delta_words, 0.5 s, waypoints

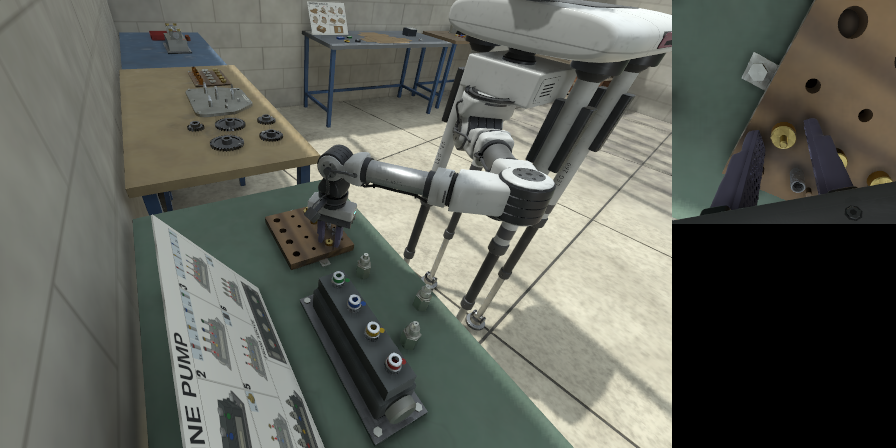R 27 558 609, 0 100 0, -94 0 34, 33. Base. Camera 596, 5 64 77, 100 -8 0

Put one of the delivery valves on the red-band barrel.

R down 2 near 1 tipaway 0 close 22
